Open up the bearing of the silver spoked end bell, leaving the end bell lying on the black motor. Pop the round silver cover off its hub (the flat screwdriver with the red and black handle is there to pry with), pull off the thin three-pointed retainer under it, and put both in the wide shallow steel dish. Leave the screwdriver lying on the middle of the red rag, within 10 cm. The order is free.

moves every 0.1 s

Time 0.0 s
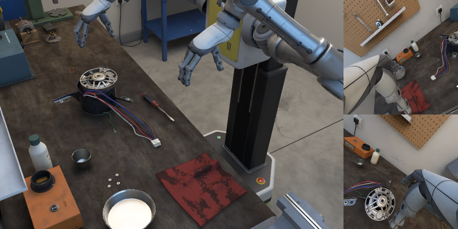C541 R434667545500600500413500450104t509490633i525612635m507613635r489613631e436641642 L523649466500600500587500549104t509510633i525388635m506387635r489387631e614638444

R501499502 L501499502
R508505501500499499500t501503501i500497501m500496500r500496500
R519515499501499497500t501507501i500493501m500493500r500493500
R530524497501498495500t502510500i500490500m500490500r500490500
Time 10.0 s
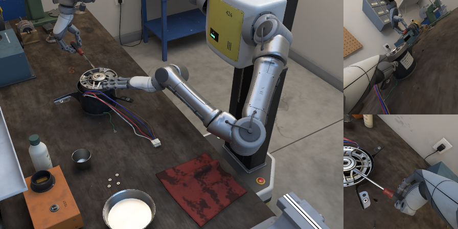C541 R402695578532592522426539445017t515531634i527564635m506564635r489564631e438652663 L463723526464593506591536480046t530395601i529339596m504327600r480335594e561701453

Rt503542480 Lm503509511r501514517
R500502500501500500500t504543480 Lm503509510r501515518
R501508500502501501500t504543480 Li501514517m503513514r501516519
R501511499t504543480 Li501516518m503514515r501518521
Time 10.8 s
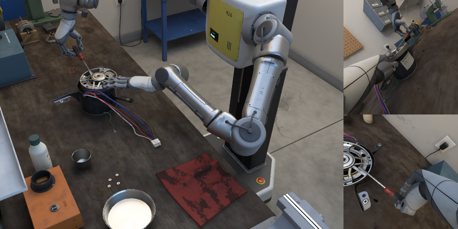C541 R403700577530592524425539447016t515532634i517564635m505564634r489561631e438654662 L463722526463593506591537480044t530395601i529341598m504330603r481338597e561701454

R503500496t504542480i504478490 Li501519519m504515517r501524524
R502499496t503542480i504477490 Li501519520m504518518r501524524
R502499496t503542480e499498496 Li501520520m504517518r501525524
R501500497499500499500t503542480e500497499 L503521499i501520520m504517518r501525524
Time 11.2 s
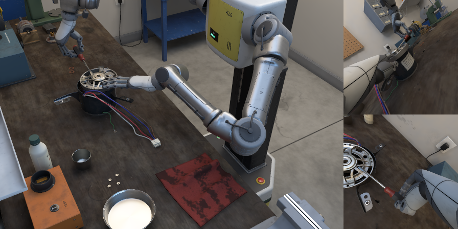C541 R404700576531592524425539446016t515531634i518564635m506564634r489562631e438654661 L463722526463593506591538480042t530395601i529342600m504331606r480339599e561701453

R500502499498500498500t503542480 Li501522521m504518518r501526524
R500502499497500498500t502542480 Lm504517518r502526524
R500501499t502542480 Li501523521m504515516
Rt502542480 Li500524521m504516516r502526524
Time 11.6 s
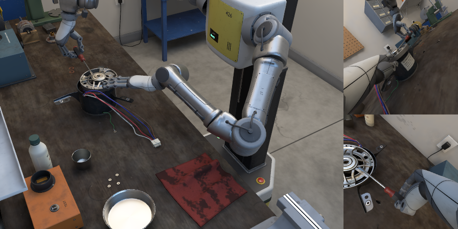C541 R404700576533592521426539445016t515531634i518564635m506564634r489561630e438654662 L463721526462592506590538480042t530395601i529343602m504332607r481340600e561702453

Rt502542480 Li500524521m505517517
Rt501542480 Li500525522m505518517
R500499500t501542480r499495498 Lm505518517r502527524
R499498501t501542480i504476489 Li500525521m505518517
R498496502t501542480 Lr502527524
R498495502t500542480 Li500525521m504518517
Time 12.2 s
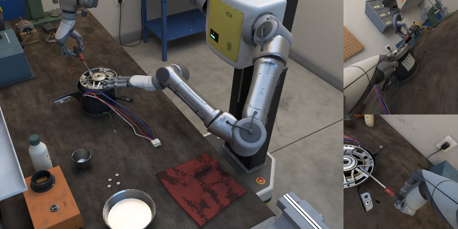C541 R404699576533592521426539445016t515531634i517564635m505563634r488561630e438654662 L463721526462592507590539481040t530395601i530344604m506333609r478346608e561702453

R498495502501499500500t500542480r501496499 Lr503527523
R499497503501495500500t500542480i504475489 Lm503519517r505523518
R499498502500494500500t499542480 Li499525521m503519518r506523518
R500499501500497500500t499542480i502476489r500495498 Lm502519518r506522518
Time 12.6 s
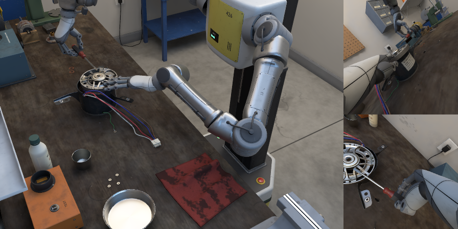C541 R404698577531592523429539441016t515531634i526564635m506564635r489564632e438653663 L463721526461592507590539481040t530395601i530345604m506334609r478346608e561702453

Rt499542480i497480491r500492497 Lr507522517
Rt499543480i495483493 Li498525521r507521517
Rt499543480i493485494r500491496 Lr508521516
Rt499542480i496480491 Li498526520r508520516
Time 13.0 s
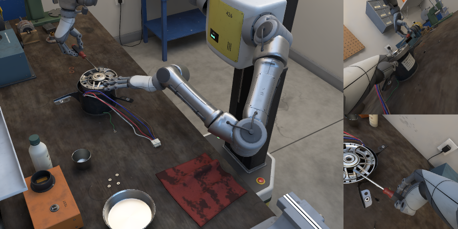C541 R404698577531592524429539441017t515531634i527564635m506564635r489563631e438653663 L463721526461592507590539481040t530395601i530345604m506334609r478346608e561702453

Rt499542480i495480491 Li498525520m501519517r509520516
R499501498t499542480 Lr509519515
Rt499542480r500493497 Lr510518515
Rt499542480i497478490 L503524500i497525520m501520517r510518514
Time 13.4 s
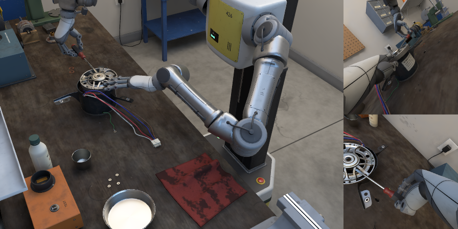C541 R404698577531592524429539441017t515532634i524565635m506564635r489563631e438653662 L463721526461592507590539481040t530395601i530345605m506334610r479346608e561702453

Rt499542480 Lm500520517r510517514
Rt499542480 Lr511517514
R501500500500501500500t499542480i496479491 Lr511516514
R505500504500505500500t499542480 Lr511516513
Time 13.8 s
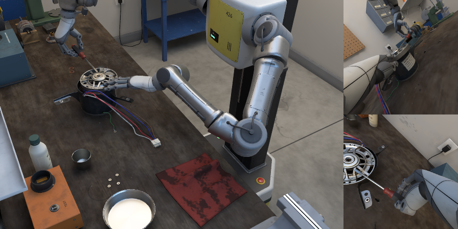C541 R404698577531592523428539442017t515531634i525565635m506564635r489563631e438653663 L463721526462592507590539482038t530395601i526348608m507334609r480345607e562702453

R511499509501510499500t499542480 Li501523517m499520518r510516513
R516498513502514498500t499542480i497478490r500494498 Li501522517m498520518r510515513
R520498513502517497500t499542480
R522498512502518497500t498542480 Li502521516m497520518
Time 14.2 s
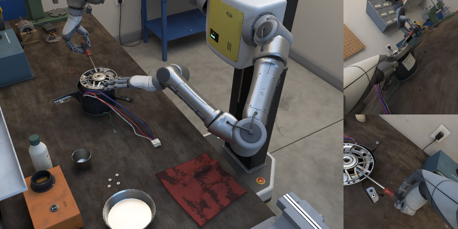C541 R412698582538591517419542460017t515532634i523565635m506564635r488562631e440652668 L463721526462592507590539482038t530395601i526349608m507334609r480345607e561702453

R523499511502518497500t498542480i499477490 Li502520516r510514513
R523499509502518497500t498541480 Lm496521519r510514512
R524499507502518497500t498542480i497478490 Li503519516
R524499506502518497500t498542480i493482492r500492497 Li503519516
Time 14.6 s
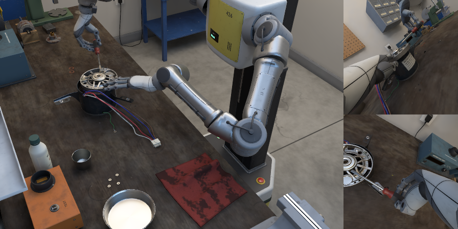C541 R422697585544589508412545484017t515531634i526564635m506564635r488563631e442650673 L463721526462592507590539482038t530395601i527348607m503334610r481345606e561702453

R524500504502518497500t498542480 Li504518515m497521519r510514512
R522500502502516498500t498541480i498478490 Li503517515r510514512
R519500501502513498500t498541481 Li503517515m500521518r510513512
R512503499501509498500t498541481 Li504516515r509513512
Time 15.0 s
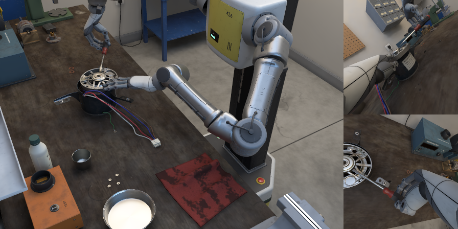C541 R431697586547588501412547503016t515532633i527564635m506564635r488563631e443648674 L463721526462592507591538482038t530395601i528347607m503334610r482344606e561702453

R506505498501505498500t498541481i495481492 Li504516514m501521519
R502505497t498542480 Li504515514
R500503496t498542480
R499502495t498542480i495480491 Lm501521519r508513512
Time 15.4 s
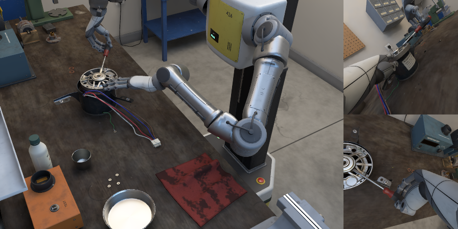C541 R433699585549587500413549507017t515531634i527564635m506564635r488564631e442649673 L463721526462592507591538483039t530395601i528346606m504334610r482344606e561702453

R499501495t498541481i495479491 Li504515514m501521519
R499500495t498541481r501492496 Li504515513
R499500495t498541481 Lm502521519
R499500495t498542481 Li504514513r507513512
Rt498542481r500493497
